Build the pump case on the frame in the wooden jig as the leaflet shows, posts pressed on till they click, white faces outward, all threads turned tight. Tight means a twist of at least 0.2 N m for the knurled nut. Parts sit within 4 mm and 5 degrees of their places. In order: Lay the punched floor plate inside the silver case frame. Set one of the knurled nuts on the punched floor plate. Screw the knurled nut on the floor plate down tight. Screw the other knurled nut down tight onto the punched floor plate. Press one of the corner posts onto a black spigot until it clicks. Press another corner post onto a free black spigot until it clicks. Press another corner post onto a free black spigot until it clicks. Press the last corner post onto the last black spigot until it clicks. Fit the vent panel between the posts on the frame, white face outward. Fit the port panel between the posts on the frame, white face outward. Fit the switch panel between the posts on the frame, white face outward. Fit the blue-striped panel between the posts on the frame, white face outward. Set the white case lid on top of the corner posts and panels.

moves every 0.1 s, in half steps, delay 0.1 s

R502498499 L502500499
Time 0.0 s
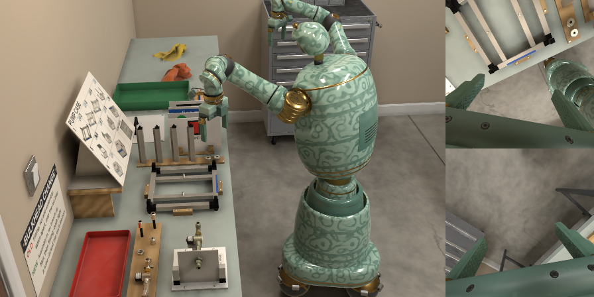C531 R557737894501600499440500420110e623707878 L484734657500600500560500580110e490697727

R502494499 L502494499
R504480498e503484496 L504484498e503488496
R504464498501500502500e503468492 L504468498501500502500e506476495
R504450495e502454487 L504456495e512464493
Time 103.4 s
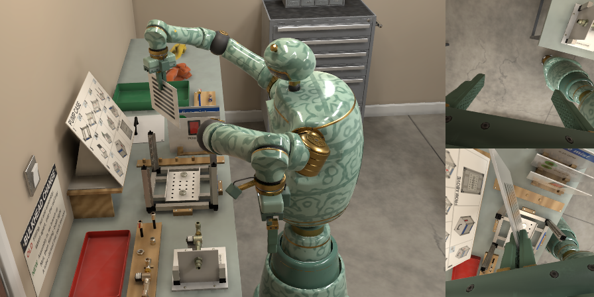C531 R432708691501600501586498551003e485677733 L521703485501600500494500600110e488671546

R467498391496546502500
R467500391498544501500
R467500393499542503500
R470506405499538503500
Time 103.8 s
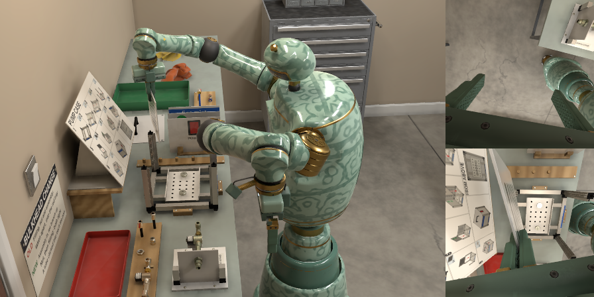C531 R425708668501600501598499521003e476677713 L521703485501600500494500600110e488671546

R474516421498532501500
R483530450498522501500
R490538476498512501500
R496526493
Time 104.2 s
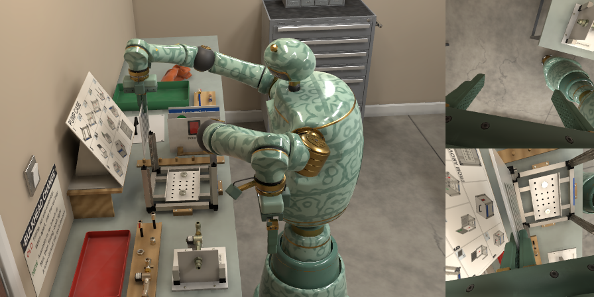C531 R421713656500600500600500504003e473681703 L521703485501600500494500600110e488671546

hold
hold
hold
R503502501
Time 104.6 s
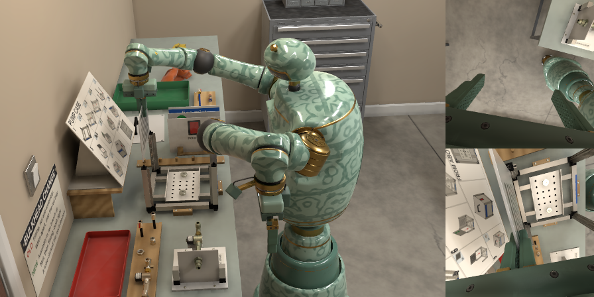C531 R421714656500600500600500504003e472682703 L521703485501600500494500600110e488671546

R503506501
R503510501502500499500
R502510499
R502510499
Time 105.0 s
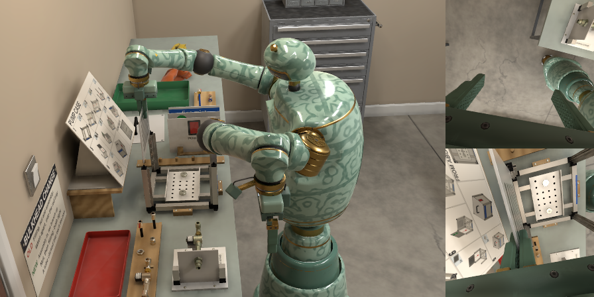C531 R421717656501600501600499504003e472683703 L521703485501600500494500600110e488671546

R502510499
R503510501
R503510501
R501508502
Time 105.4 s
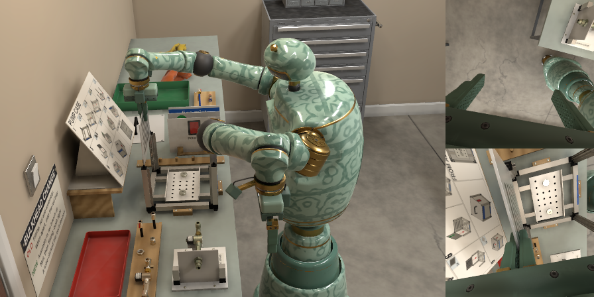C531 R422719656501600501600499504003e472685704 L521703485501600500494500600110e488671546

R500508500
R502510499
R503508501
hold
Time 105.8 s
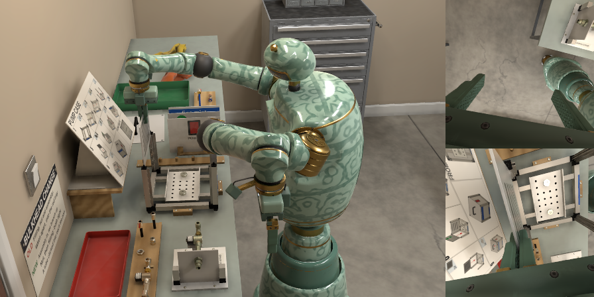C531 R422721656501600501600499504003e471687704 L521703485501600500494500600110e488671546

hold
hold
R500518500
R500542500
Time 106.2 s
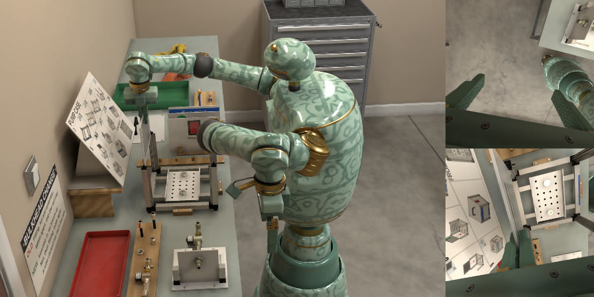C531 R422723656501600501600499504003e471688705 L521703485501600500494500600110e488671546

R500562500
R501574502
R501580502
R501580502
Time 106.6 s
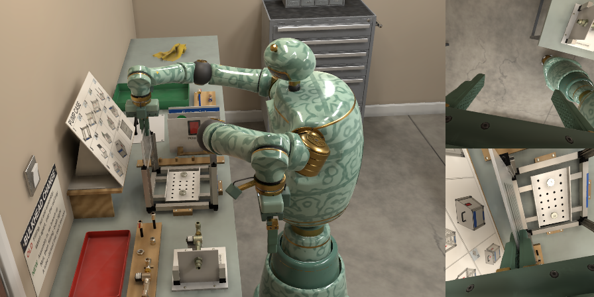C531 R422738656501600501600499504003e470698707 L521703485501600500494500600110e488671546

R500580500
R500578500
R500564500
R500548500
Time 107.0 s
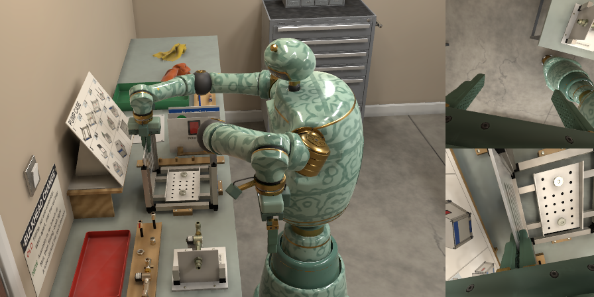C531 R422754656501600500600499504003e470708709 L521703485501600500494500600110e488671546

R501534502
R501526502
R500514500
hold
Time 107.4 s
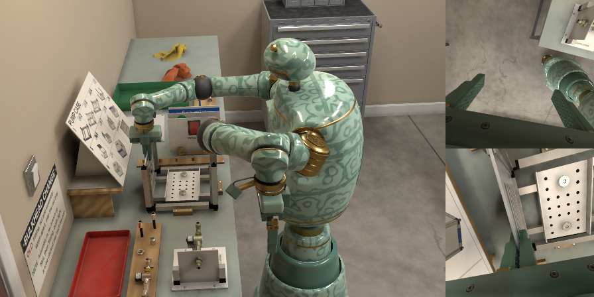C531 R422760656501600500600499504003e471711709 L521703485501600500494500600110e488671546

hold
hold
R500502500500500500528
R500500500
R502498499
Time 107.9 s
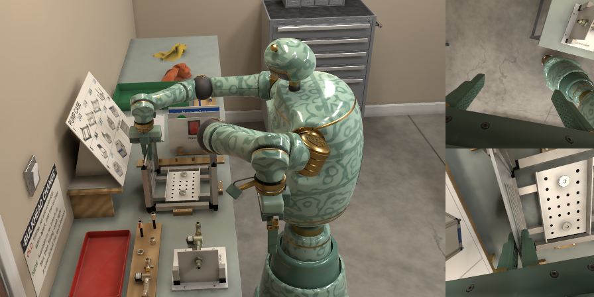C531 R421760656501600500600499504031e471712709 L521703485501600500494500600110e488671546

R502490499
R503472501
R501450502
R503428505500496500500
